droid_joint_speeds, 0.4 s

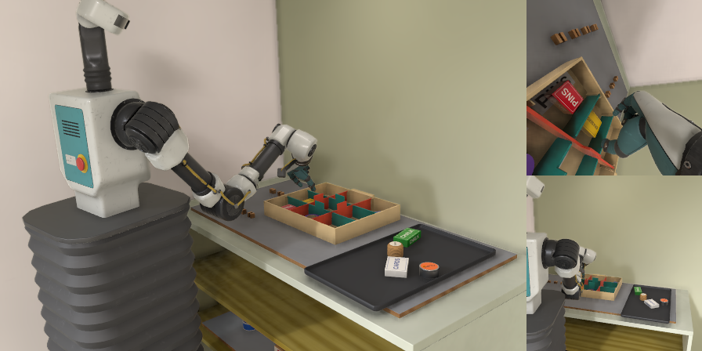R joints 36 -4 85 27 -84 -84, 629 -123 98, 52 -10 -85, 17 98 -1, 33, tips 15 14 125, 15 79 126, 6 44 70, -10 40 61, -22 40 54. Torso joints 429. Base. Camera -748 -1301 689, 68 68 -29, 69 -72 -6

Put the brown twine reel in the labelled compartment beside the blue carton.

[-0.30, 0.41, 0.49, 0.04, 0.05, 0.57, 0.68, 0.000, 0.000, 0.000, 0.000, -0.004, 0.000, 0.000, -0.002, 0.003, 0.000, 0.000, 0.003, 0.001, 0.000, 0.011, 0.000, 0.000, 0.000, 0.000]
